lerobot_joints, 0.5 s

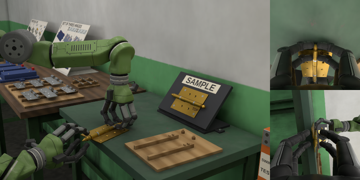R joints -42 -44 4 100 26 42 -37, 353 -73 8, 93 36 1, 3 -8 100, 24, tips 18 -20 146, 18 20 146, -18 20 147, -18 -20 147. L joints -29 4 66 24 143 116 -82, 498 -45 0, -3 -1 -100, 29 -96 0, 5, tips 18 11 130, 18 -10 130, -18 -11 130, -18 12 130. Torso joints 728. Base. Camera 25 -913 415, 50 82 -28, 85 -53 0
{"right_j1.pos": -41.8, "right_j2.pos": -43.8, "right_j3.pos": 4.2, "right_j4.pos": 99.8, "right_j5.pos": 25.8, "right_j6.pos": 41.8, "right_j7.pos": -37.2, "right_grip.pos": 19, "right_thumb_x.pos": 18.4, "right_thumb_y.pos": -19.9, "right_thumb_z.pos": 146.4, "right_index_x.pos": 18.4, "right_index_y.pos": 20.0, "right_index_z.pos": 146.5, "right_middle_x.pos": -18.4, "right_middle_y.pos": 19.9, "right_middle_z.pos": 146.6, "right_ring_x.pos": -18.4, "right_ring_y.pos": -20.1, "right_ring_z.pos": 146.9, "left_j1.pos": -29.4, "left_j2.pos": 3.8, "left_j3.pos": 65.6, "left_j4.pos": 23.7, "left_j5.pos": 142.7, "left_j6.pos": 116.1, "left_j7.pos": -82.5, "left_grip.pos": 4, "left_thumb_x.pos": 17.9, "left_thumb_y.pos": 11.2, "left_thumb_z.pos": 130.3, "left_index_x.pos": 18.4, "left_index_y.pos": -9.7, "left_index_z.pos": 129.9, "left_middle_x.pos": -18.4, "left_middle_y.pos": -10.9, "left_middle_z.pos": 129.9, "left_ring_x.pos": -18.4, "left_ring_y.pos": 12.3, "left_ring_z.pos": 130.2, "t1.pos": 728.0, "forward.pos": 0.0, "left.pos": 0.0, "turn_left.pos": 0.0}

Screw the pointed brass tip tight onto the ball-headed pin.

{"right_j1.pos": -43.2, "right_j2.pos": -45.9, "right_j3.pos": 8.7, "right_j4.pos": 96.7, "right_j5.pos": 33.5, "right_j6.pos": 41.0, "right_j7.pos": -104.5, "right_grip.pos": 19, "right_thumb_x.pos": 18.4, "right_thumb_y.pos": -20.6, "right_thumb_z.pos": 146.4, "right_index_x.pos": 18.4, "right_index_y.pos": 19.9, "right_index_z.pos": 146.5, "right_middle_x.pos": -18.4, "right_middle_y.pos": 19.7, "right_middle_z.pos": 146.9, "right_ring_x.pos": -18.4, "right_ring_y.pos": -20.0, "right_ring_z.pos": 146.9, "left_j1.pos": -29.4, "left_j2.pos": 4.0, "left_j3.pos": 65.6, "left_j4.pos": 23.6, "left_j5.pos": 142.7, "left_j6.pos": 116.3, "left_j7.pos": -82.6, "left_grip.pos": 0, "left_thumb_x.pos": 18.1, "left_thumb_y.pos": 0.2, "left_thumb_z.pos": 123.5, "left_index_x.pos": 18.4, "left_index_y.pos": 10.5, "left_index_z.pos": 113.3, "left_middle_x.pos": -18.4, "left_middle_y.pos": 7.5, "left_middle_z.pos": 117.9, "left_ring_x.pos": -18.4, "left_ring_y.pos": -9.9, "left_ring_z.pos": 114.7, "t1.pos": 728.1, "forward.pos": -0.2, "left.pos": 0.0, "turn_left.pos": 0.0}
